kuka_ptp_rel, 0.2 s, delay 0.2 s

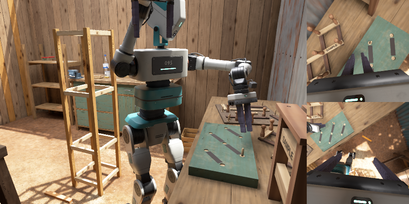R joints 164 -18 147 62 25 112 160, 405 -241 543, 0 0 -100, 0 -100 0, 128. L joints 85 37 -86 97 -108 80 52, 559 155 130, 31 -5 -95, -14 -99 0, 26. Torso joints 367. Base. Camera 1126 -659 515, -83 48 -27, 50 87 -1

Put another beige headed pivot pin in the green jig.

R: PTP_REL {A1 -0.09, A2 0.10, A3 -0.02, A4 -0.35, A5 0.00, A6 0.21, A7 0.10}
L: PTP_REL {A1 -0.56, A2 13.34, A3 -0.33, A4 9.21, A5 1.74, A6 -4.86, A7 -8.90}
SET_torso({t1 -1.0})
